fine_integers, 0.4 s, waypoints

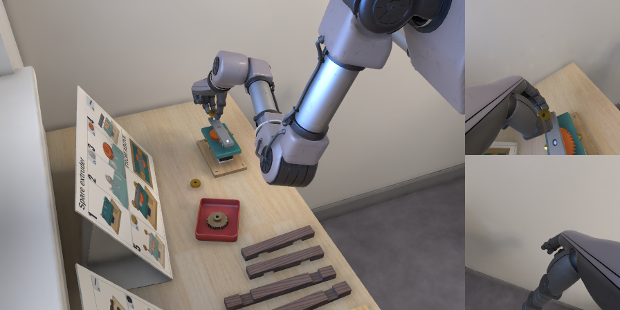R 636 -9 973, 0 0 -100, 100 0 0, 96, tips 15 -12 123, 26 105 124, 5 106 125, -16 106 122, -40 102 103. L 481 397 972, 1 1 -100, -94 -34 -2, 19, tips 15 -28 125, 22 -61 126, 5 -62 125, -12 -43 56, -28 -40 51. Base. Camera -570 559 1720, 75 -15 -65, -20 -98 0
63559,-878,97257,22214,22214,1,9600,1503,-1206,12306,2592,10542,12444,500,10633,12532,-1610,10618,12174,-3972,10202,10319,48119,39657,97203,-25603,17933,-71,1864,1500,-2779,12456,2169,-6129,12616,500,-6157,12528,-1180,-4309,5563,-2778,-4032,5081,0,0,0

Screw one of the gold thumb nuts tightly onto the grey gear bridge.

63569,-908,97259,22215,22214,-1,9600,1499,-1201,12307,2592,10539,12445,500,10631,12533,-1610,10615,12175,-3972,10200,10320,48291,39585,96493,-25330,18411,-91,335,1706,-4398,12040,2066,-5087,12295,500,-5535,12295,-1171,-4318,5566,-2759,-4044,5084,4,2,2
